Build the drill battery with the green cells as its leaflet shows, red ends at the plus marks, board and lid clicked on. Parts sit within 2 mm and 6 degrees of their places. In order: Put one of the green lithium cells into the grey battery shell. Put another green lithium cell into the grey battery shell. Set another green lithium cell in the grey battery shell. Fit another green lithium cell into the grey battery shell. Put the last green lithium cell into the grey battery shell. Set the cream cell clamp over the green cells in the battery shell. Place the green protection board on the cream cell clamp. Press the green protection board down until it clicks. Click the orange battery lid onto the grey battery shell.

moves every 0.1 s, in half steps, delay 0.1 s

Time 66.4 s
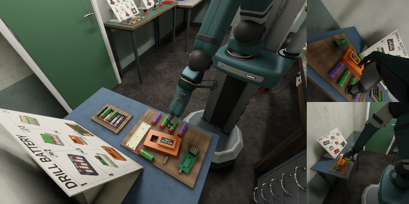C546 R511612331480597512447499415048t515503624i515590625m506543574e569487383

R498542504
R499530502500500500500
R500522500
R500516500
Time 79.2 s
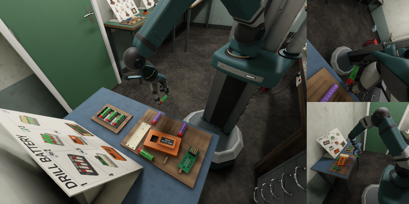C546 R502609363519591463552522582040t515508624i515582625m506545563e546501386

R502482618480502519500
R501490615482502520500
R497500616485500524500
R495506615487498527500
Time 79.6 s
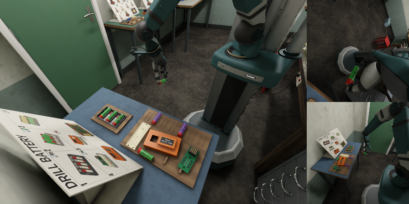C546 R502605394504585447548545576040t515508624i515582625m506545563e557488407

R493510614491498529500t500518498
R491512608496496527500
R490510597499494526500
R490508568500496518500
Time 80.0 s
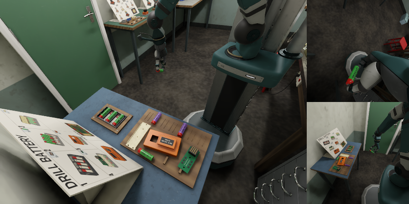C546 R500607420489581442535558573040t515509624i515583625m506545563e563486417

R494504541501498512500
R494502517
R497502505501500503500
hold
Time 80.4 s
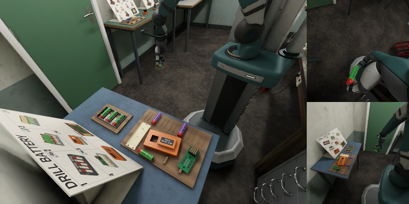C546 R499608428484580442530560574040t514509624i515583625m506545563e563486419

hold
hold
B500500504
B500500510
B499500517
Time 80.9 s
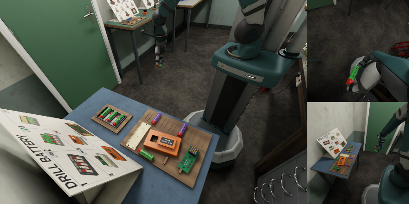C546 R499608427484580442529560575040t514509624i515583625m506545563e563486419

B498500524
R501498498 B498500531
B499500538
B498500544
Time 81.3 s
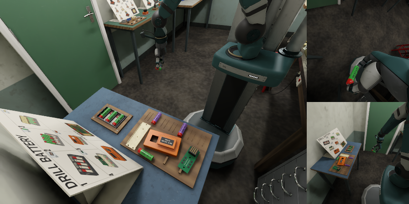C546 R499608419489580441523560577040t514509624i515583625m506545563e564486415

B497500549
R500500500 B497500555
B497500560
B497500565
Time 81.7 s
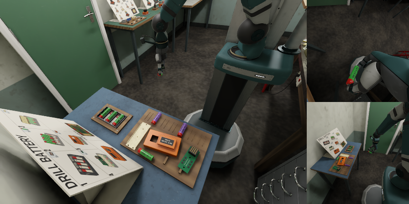C546 R502608402498580440510560579040t514509624i515583625m506545563e566486408

B497500569
B497500573
B496500576
B496500579
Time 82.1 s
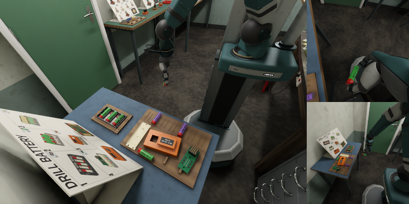C546 R507608383509580441496560580040t514509624i515583625m506545563e569486402

B496500581
B496500583
B496500583
B496500584
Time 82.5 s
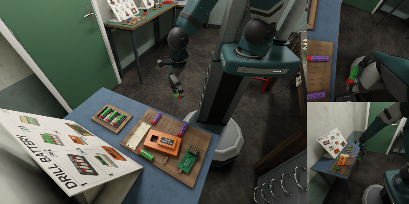C546 R523608357525580446474560576040t514509624i515583625m506545563e578486392

B496500584
B496500583
B496500582
B496500580
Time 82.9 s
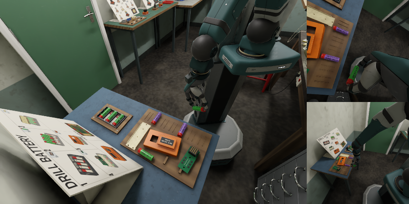C546 R542608338538580454456560567040t514509624i515583625m506545563e587486386

B496500577
B496500573
B496500570
B496500565
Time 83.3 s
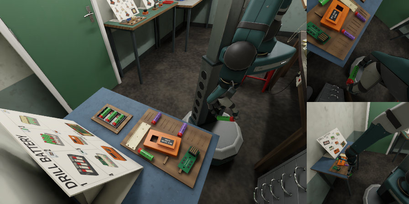C546 R564608326548580464441560555040t514509624i515583625m506545563e597486382

B497500561
B497500556
B498500549
B498500543
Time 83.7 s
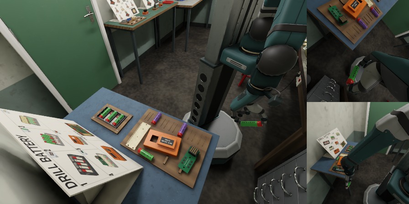C546 R581608321553580472433560545040t514509624i515583625m506545563e602486382

B498500538
B498500532
B498500524
B499500517
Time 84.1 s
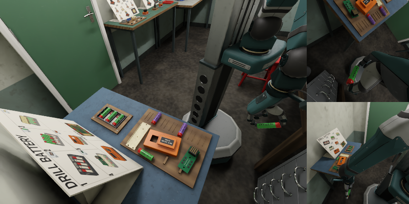C546 R594608318556580479428560536040t514509624i515583625m506545563e608486382

R497500501 B500500510
B499500504
B496500503
B492500506
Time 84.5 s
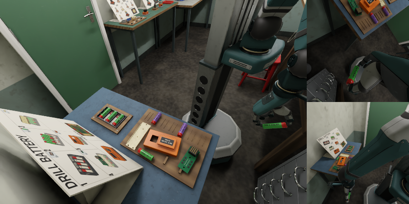C546 R597608318557580480427560534040t514509624i515583625m506545563e609486382

B486500510
B480500514
Rt500517499 B474500519
B469499524
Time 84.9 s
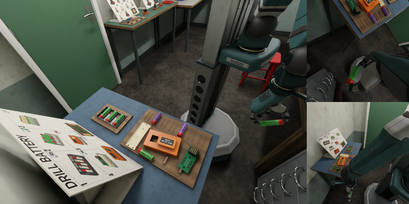C546 R595608323557580482426560532040t514509624i515583625m506545563e605486388

B464499528
B459499529
B455499532
B451498536
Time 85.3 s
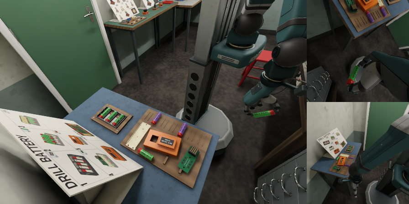C546 R594608335559580487424560525040t514509624i515583625m506545563e597486401

R500498500 B446498539
B442498540
B439497543
R500500500 B436497546
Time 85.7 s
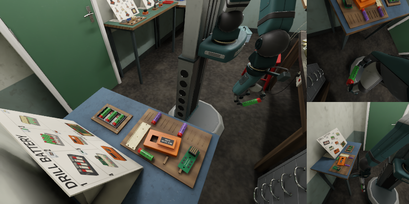C546 R589608351560580494421560516040t514509624i515583625m506545563e584486418

B433497545
B431497547
B429497550
B428496551
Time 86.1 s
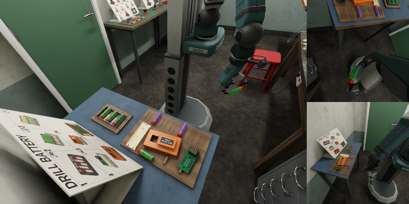C546 R580608370560580503420560504040t514509624i515583625m506545563e565486436

B427496551
B427496550
B426496550
B427496550
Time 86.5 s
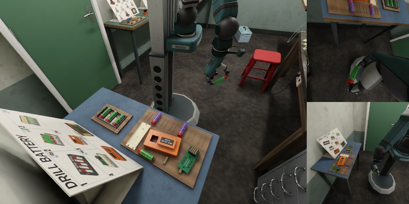C546 R570608387559580511420560493040t514509624i515583625m506545563e549486448

B428497549
B429497549
B431497549
B433497547
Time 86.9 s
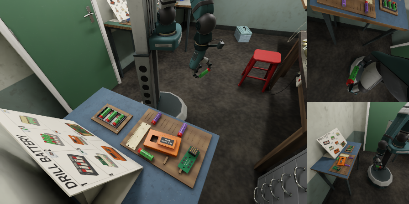C546 R553608406556580521423560479040t514509624i515583625m506545563e518486464

B436497545
B439497543
B442497540
B446497537
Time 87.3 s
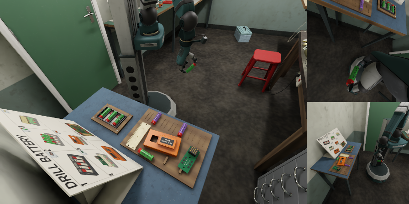C546 R538608419553580529426560469040t514509624i515583625m506545563e496486471

B450498533
B454498530
B459498528
R500500500 B464498525
